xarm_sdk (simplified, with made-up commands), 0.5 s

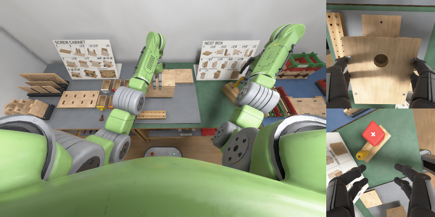R 549 -500 254, 1 -1 -100, -94 33 -2, 64, tips 18 -40 146, 18 40 146, -18 40 146, -18 -39 146. L 593 35 197, 1 1 -100, 100 0 1, 126, tips 18 76 144, 18 -74 145, -18 -74 145, -18 75 144. Base. Head 0 65. Camera 97 -2 782, 42 0 -91, 0 -100 0
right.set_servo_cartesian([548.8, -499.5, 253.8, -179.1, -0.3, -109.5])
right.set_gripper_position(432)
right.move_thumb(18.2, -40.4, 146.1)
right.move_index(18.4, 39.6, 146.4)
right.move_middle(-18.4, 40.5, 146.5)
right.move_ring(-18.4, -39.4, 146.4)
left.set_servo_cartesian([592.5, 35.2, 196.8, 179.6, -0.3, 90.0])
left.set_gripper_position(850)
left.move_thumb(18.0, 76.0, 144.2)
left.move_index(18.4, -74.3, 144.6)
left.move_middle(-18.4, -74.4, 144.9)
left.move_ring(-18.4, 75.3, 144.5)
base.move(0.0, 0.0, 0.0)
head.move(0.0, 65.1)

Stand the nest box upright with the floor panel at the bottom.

right.set_servo_cartesian([556.9, -455.7, 243.6, -179.3, 0.1, -85.1])
right.move_thumb(18.7, -40.7, 146.5)
right.move_index(18.4, 39.7, 146.4)
right.move_middle(-18.4, 40.8, 146.5)
right.move_ring(-18.4, -39.7, 146.4)
left.set_servo_cartesian([598.0, 40.8, 200.4, 176.9, -5.5, 62.4])
left.set_gripper_position(804)
left.move_thumb(18.0, 30.0, 149.2)
left.move_index(18.4, -4.4, 143.5)
left.move_middle(-18.4, -2.2, 142.9)
left.move_ring(-18.4, 2.9, 143.1)
base.move(-0.2, -0.2, 0.0)
